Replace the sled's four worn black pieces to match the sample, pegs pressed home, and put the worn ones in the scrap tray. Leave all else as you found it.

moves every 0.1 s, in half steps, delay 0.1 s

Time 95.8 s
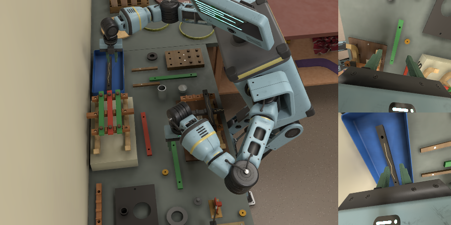C551 R430844622493600499599507507027e503790655 L511825474501600500401501490066e561789419

R595490444
R606490437499498496500
R609492433e518500530
R609490433e510496518
R611490435501500496500
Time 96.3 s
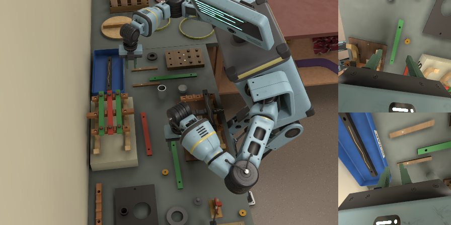C551 R458841605494600499599506508027e509791665 L511825474501600500401501489066e561789419

R611490433
R611490433
R613490432499498496500
R612490430e481502468
R610490431e476498457
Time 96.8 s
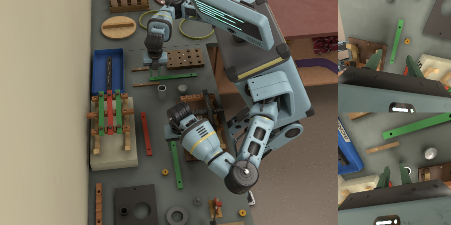C551 R486839589497600499600503509027e508792663 L512825474501600500401501489066e561789419

R610490431501500496500
R611490433
R611490433499498496500
R613488432e470490407
R611488433499498496500e473468395
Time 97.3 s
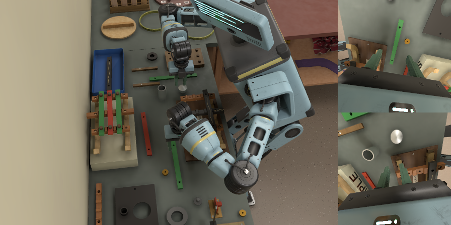C551 R519835568499600500599501510027e499792641 L511825474501600500401501490066e561789419

R607490434e480472385
R604492437
R583498452501500497500
R552508471
R523512486499500498500
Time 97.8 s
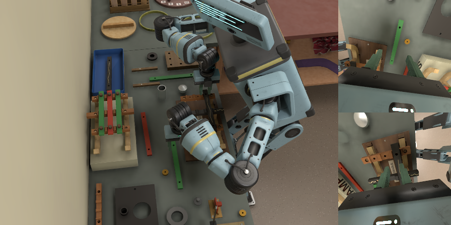C551 R543834554500600501599500511027e496788614 L512825474501600500401501490066e561789419

R507506496
hold
hold
hold
R502502480
R504506465499500498500
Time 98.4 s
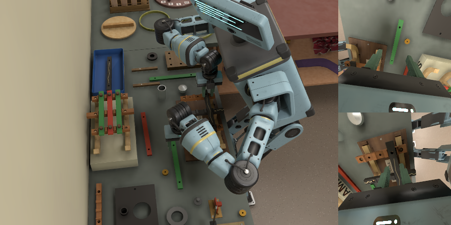C551 R544835553501600500599499511027e496789611 L511825474501600500401501490066e561789419

R505526469
R504546480
R501544491
R499530498
R501516502
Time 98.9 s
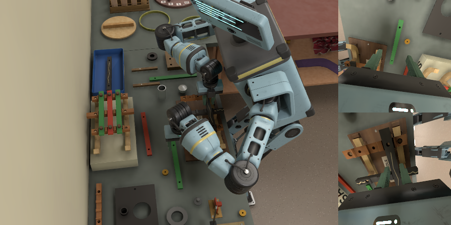C551 R545844547502600500599498511027e498795608 L511825474501600500401501490066e561789419

R501504502498500501473
R500500500
hold
hold
hold
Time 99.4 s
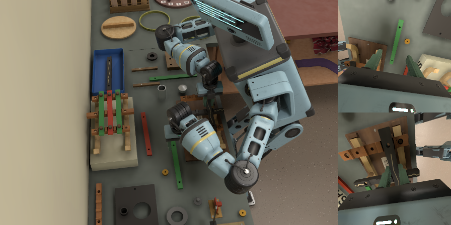C551 R545845547501600500599499511021e498795608 L511825474501600500401501490066e561789419

hold
R500486500
R496470501
R482454510
R464450524
R433468547
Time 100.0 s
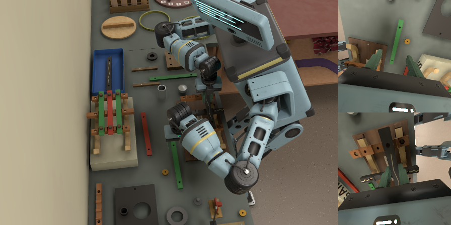C551 R541836550501600499599499511021e496790612 L512825474501600500401501490066e561789419

R406488566
R394498576
R394500576
R394500574503502501500
R394498574
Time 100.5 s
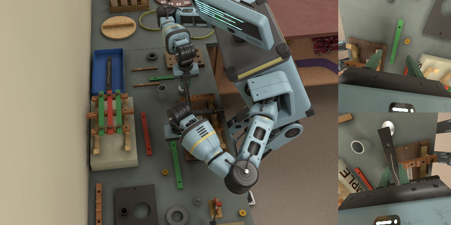C551 R513834570502600499599498510021e499789645 L512825474501600500401501490066e561789419

R394498574e530488587
R394498574e530488574
R394498574500502500500e529494558
R394498574e525494545
R394500574e519494534
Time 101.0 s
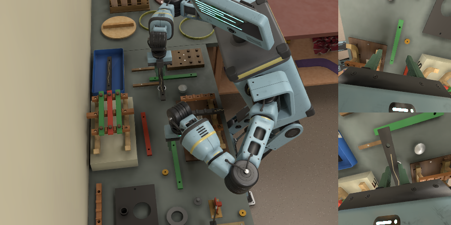C551 R484834591502600499600498509021e507786663 L511825474501600500401501490066e562788419

R395500572e514498523
R393500572e506492511
R394500574501502502500
R393498572
R394498570
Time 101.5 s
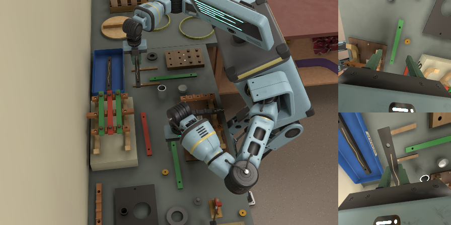C551 R454834612502600498600498508021e508785665 L512825474501600500401501489066e561789419

R396504569
R399510566
R418542554501502502500
R441574538
R468576519
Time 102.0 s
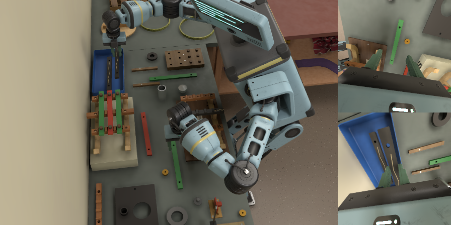C551 R431842629501600498600499507021e503788655 L511825474501600500401501490066e561789419

R489554504
R499528496
R501510496
hold
hold
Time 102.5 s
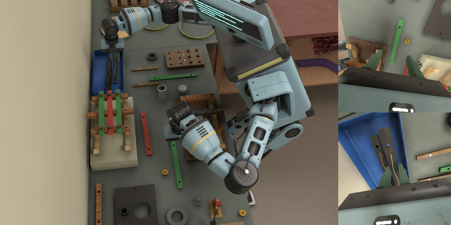C551 R430850629500600499600500507021e502791653 L511825474501600500401501490066e561789419

hold
R499512498
R499524498500498500500e498504494
R499542498e500512494
R500554500e499522492
R502552499
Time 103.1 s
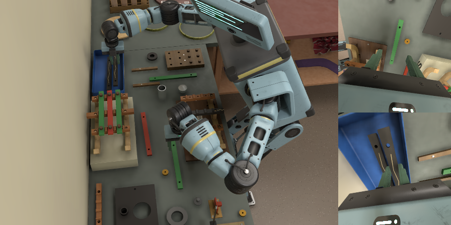C551 R429855629500600499600500508021e502793652 L511825474501600500401501490066e561789419

R500536500
R500526500
R500520500
hold
hold
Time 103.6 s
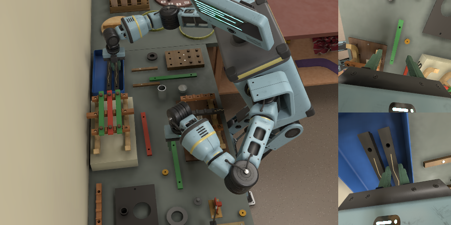C551 R430865629500600498600500508021e502798650 L512825474501600500401501490066e561789419

R500500500
hold
R500502500500500500510
R500502500500500500506
hold
hold
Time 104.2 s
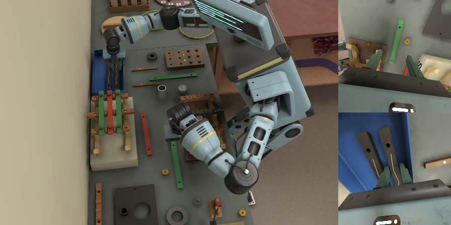C551 R430866629500600498600500508027e502798650 L511825474501600500401501490066e561789419

hold
hold
R498480501 L508504518513500502460
R500456500 L519508538527500504460
R501426497 L531514564546500506460
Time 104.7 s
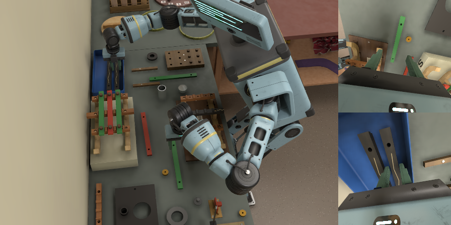C551 R429861629500600498600500508027e502796651 L513826478500600510401501490051e564789418

R508410491500502500507 L541518588563500507460
R533424466500516500500e508464531 L545516593568498508463
R559452441500530500500 L541514590566498508500
R577472425500538500500 L542514592568500510500
R586484414501542497500 L545512595570500509500
